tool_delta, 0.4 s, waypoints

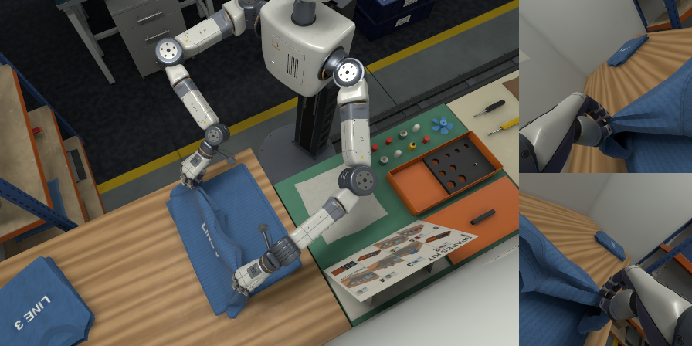R -293 1269 550, -20 96 -18, -71 -26 -65, 0, tips 17 44 122, 21 60 126, 4 58 125, -13 52 121, -28 53 109. L -109 1268 199, -23 96 -13, 85 26 45, 0, tips 17 -44 123, 22 -61 127, 3 -57 126, -12 -50 122, -28 -53 109. Base. Camera 2201, -4 91 42, 100 4 0

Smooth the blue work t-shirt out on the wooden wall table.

R507464516510500502499t501523488i499479492m501491496r500500500l500500500 L501538517490501500499t502473486i498522491m501508495r500500500l500500500 B500500500
